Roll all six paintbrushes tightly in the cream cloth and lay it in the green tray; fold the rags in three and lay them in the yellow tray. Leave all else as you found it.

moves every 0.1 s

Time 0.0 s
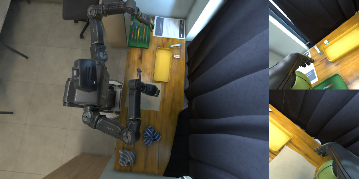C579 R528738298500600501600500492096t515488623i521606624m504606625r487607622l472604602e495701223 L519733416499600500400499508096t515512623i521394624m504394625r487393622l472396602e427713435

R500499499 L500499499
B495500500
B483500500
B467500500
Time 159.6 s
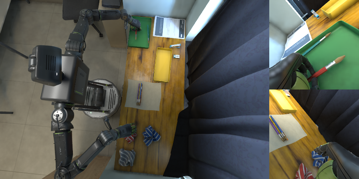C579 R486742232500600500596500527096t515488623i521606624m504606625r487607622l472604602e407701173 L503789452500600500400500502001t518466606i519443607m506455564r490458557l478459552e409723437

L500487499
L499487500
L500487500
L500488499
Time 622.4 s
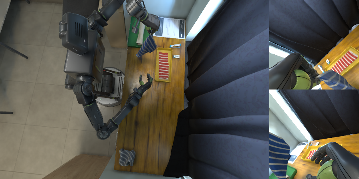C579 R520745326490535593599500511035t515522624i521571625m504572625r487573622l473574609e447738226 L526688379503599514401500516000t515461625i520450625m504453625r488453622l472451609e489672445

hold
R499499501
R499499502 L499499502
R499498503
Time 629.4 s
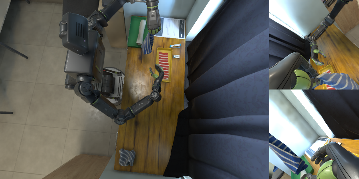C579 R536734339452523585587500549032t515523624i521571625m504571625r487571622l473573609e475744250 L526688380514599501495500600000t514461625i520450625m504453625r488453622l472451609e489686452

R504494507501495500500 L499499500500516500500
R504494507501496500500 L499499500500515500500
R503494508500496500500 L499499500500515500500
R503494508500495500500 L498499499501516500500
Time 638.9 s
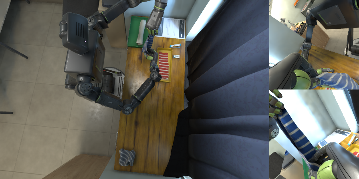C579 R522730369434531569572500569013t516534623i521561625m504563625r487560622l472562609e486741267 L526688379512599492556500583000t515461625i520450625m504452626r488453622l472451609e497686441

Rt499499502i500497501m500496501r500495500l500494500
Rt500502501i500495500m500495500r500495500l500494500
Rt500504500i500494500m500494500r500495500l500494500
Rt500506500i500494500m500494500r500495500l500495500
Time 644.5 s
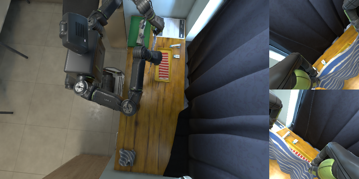C579 R533709346499598517600500508000t515541625i518551626m504548625r487547622l473549610e494685263 L537709391501600503404500528000t515461625i521450626m504453625r488453622l472451609e481688461

R498499499500500500500
hold
hold
L499499499
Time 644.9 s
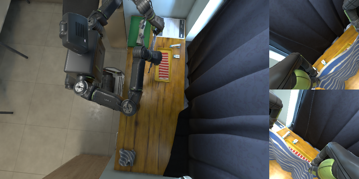C579 R533709346498598517600500508000t515541625i518551626m504548625r487547622l473549610e494685263 L537709391501600503404500528000t515461625i521450626m504453625r488453622l472451609e481688461

hold
hold
hold
hold
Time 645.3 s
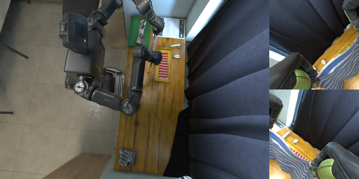C579 R533709346498598517600500508000t515541625i518551626m504548625r487547622l473549610e494685263 L537709391501600503404500528000t515461625i521450626m504453625r488453622l472451609e481688461

hold
hold
hold
hold
hold
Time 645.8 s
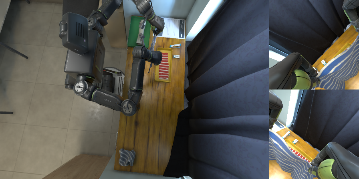C579 R533709346498598517600500508000t515541625i518551626m504548625r487547622l473549610e494685263 L537709391501600503404500528000t515461625i521450626m504453625r488453622l472451609e481688461

hold
hold
hold
hold
R501499498 L501500499
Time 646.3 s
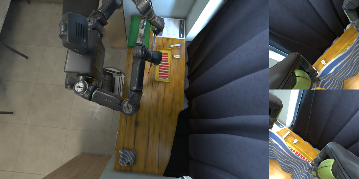C579 R533709346498598517600500508000t515541625i518551626m504548625r487547622l473549610e494685263 L537709391501600503404500528000t515461625i521450626m504453625r488453622l472451609e481688461

R504500498 L503501498
R508502497500501500500 L506502498
R510503497 L508503498
R512503496 L510504497
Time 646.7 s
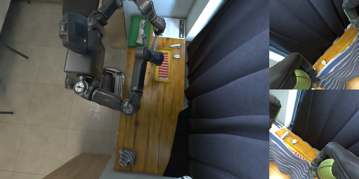C579 R536710345498599517600500507000t515541625i518551626m504548625r487547622l473549610e494686263 L540711391501600503404500528000t515461625i521450626m504453625r488453622l472451609e482689460

R515504496 L512505497
R516505495499501499500 L513505497
R516505495 L513506497
R515504496 L513506497
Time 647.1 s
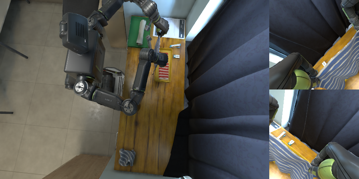C579 R543712343499599516600500506000t515541625i518551626m504548625r487547622l473549610e495687264 L546714390501600503404500528000t515461625i521450626m504453625r488453622l472451609e485690458

R515504496500501500500 L513505497
R515505496 L513506497
R516506496 L514507497
R516507497 L515507498
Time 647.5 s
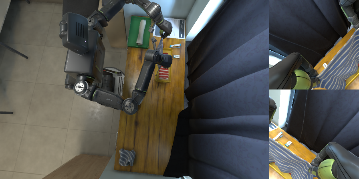C579 R551715342499599516600500505000t515541625i518551626m504548625r487547622l473549610e496689265 L552717389501600503404500528000t515461625i521450626m504453625r488453622l472451609e487692455

R515508498 L515508498e505501495
R512510498 L513510498
R509512498 L510511498
R505513499 L505512498500501500500
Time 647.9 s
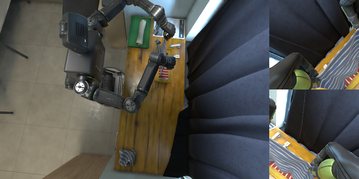C579 R557720342499599516600500505000t515541625i518551626m504548625r487547622l473549610e497691267 L558722389501600503404500528000t515461625i521450626m504453625r488453622l472451609e489693453

R501511499 L501510499
R499508499 L499508500
R498505499 L498506499
R499502499
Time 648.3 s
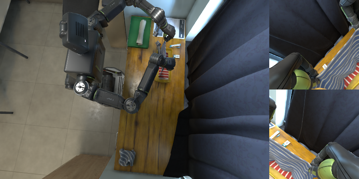C579 R557724342499599516600500505000t515541625i518551626m504548625r487547622l473549610e497693266 L559726389501600503404500529000t515461625i521450626m504453625r488453622l472451609e489695454

R499500499 L499500499
hold
hold
hold
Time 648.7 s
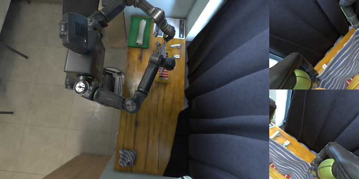C579 R557724342499599516600500505000t515541625i518551626m504548625r487547622l473549610e497694266 L559726389501600503404500529000t515461625i521450626m504453625r488453622l472451609e489695454

hold
hold
hold
hold
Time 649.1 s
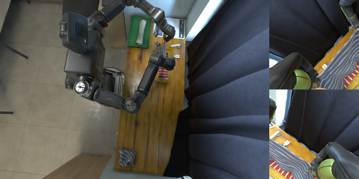C579 R557724342499599516600500505000t515541625i518551626m504548625r487547622l473549610e497694266 L559726389501600503404500529000t515461625i521450626m504453625r488453622l472451609e489695454

hold
hold
hold
hold
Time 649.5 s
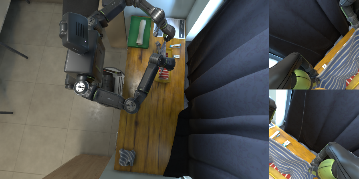C579 R557724342499599516600500505000t515541625i518551626m504548625r487547622l473549610e497694266 L559726389501600503404500529000t515461625i521450626m504453625r488453622l472451609e489695454

hold
hold
hold
hold
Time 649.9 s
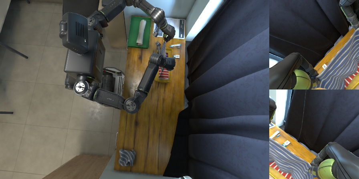C579 R557724342499599516600500505000t515541625i518551626m504548625r487547622l473549610e497694266 L559726389501600503404500529000t515461625i521450626m504453625r488453622l472451609e489695454

hold
hold
hold
hold
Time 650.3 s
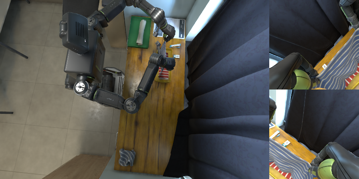C579 R557724342499599516600500505000t515541625i518551626m504548625r487547622l473549610e497694266 L559726389501600503404500529000t515461625i521450626m504453625r488453622l472451609e489695454

hold
hold
hold
hold
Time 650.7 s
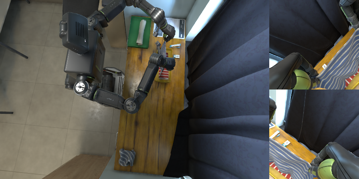C579 R557724342499599516600500505000t515541625i518551626m504548625r487547622l473549610e497694266 L559726389501600503404500529000t515461625i521450626m504453625r488453622l472451609e489695454

hold
R499501499 L499501499
R499503499 L499503499
R501506498 L501505499
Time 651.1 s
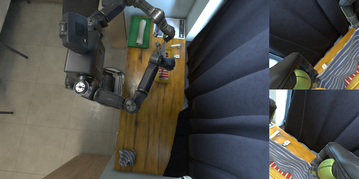C579 R557725342499599516600500505000t515541625i518551626m504548625r487547622l473549610e497694266 L559727389501600503404500529000t515461625i521450626m504453625r488453622l472451609e489695454

R503507498 L503506499
R506508498 L506507499
R508509499 L509508498
R510509499 L510509498
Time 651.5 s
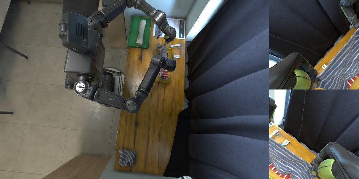C579 R560729341499599516600500505000t515541625i518551626m504548625r487547622l473549610e497696267 L562730388501600503404500529000t515461625i521450626m504453625r488453622l472451609e490697453

R510509498 L510509498
R510509498 L510509499
R510509498 L510509498
R510509498 L509509498
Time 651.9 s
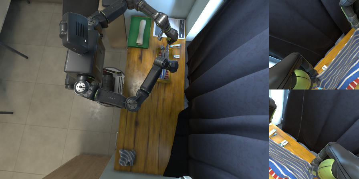C579 R565733341499599516600500505000t515541625i518551626m504548625r487547622l473549610e498698269 L567735388501600503404500529000t515461625i521450626m504453625r488453622l472451609e492699450

R509509498 L509509499
R509509499 L510508499
R509509499 L510508498
R510509498 L509509498
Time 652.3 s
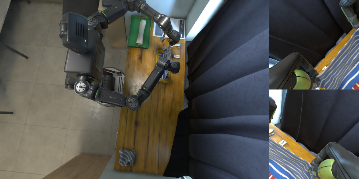C579 R570738341499599516600500505000t515541625i518551626m504548625r487547622l473549610e499701271 L572740388501600503404500529000t515461625i521450626m504453625r488453622l472451609e494701448

R510509498 L509509498
R509509498 L510509498
R509508499 L510508499
R508507498 L508507499
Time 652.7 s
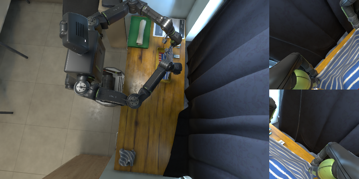C579 R575743340499599516600500505000t515541625i518551626m504548625r487547622l473549610e499703273 L577744387501600503404500529000t515461625i521450626m504453625r488453622l472451609e496703445

R506506499 L506506498e504500494
R504504499 L504504498
R503503499 L503501499
hold
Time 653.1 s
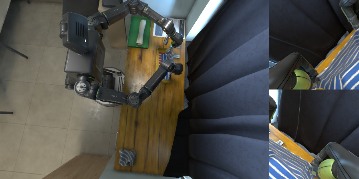C579 R577745340499599516600500505000t515541625i518551626m504548625r487547622l473549610e500704275 L579746387501600503404500529000t515461625i521450626m504453625r488453622l472451609e497703444

hold
L499499499
hold
hold
